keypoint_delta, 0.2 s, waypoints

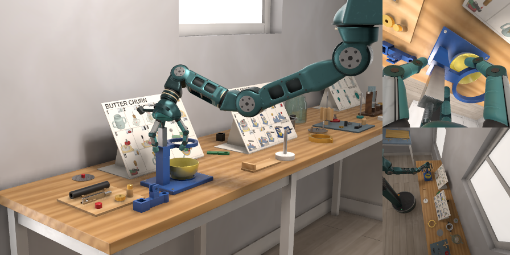R -83 420 1659, 0 100 0, 66 0 75, 85, tips 0 -51 152, 44 25 152, -44 25 152. Base. Camera 567, 0 21 98, 100 0 0

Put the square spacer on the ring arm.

R500486500497500497503500503t500500500i500500500m499501500
